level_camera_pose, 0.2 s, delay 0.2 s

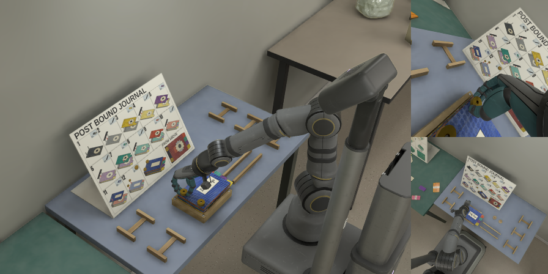R -24 1203 1162, 1 100 0, -93 1 38, 16, tips 13 25 104, 18 54 105, 3 55 105. Base. Camera 1264, 2 64 76, 100 -4 0
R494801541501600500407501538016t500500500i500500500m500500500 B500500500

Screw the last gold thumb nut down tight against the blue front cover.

R493800541500600500452500588002t501508498i499495499m500497499
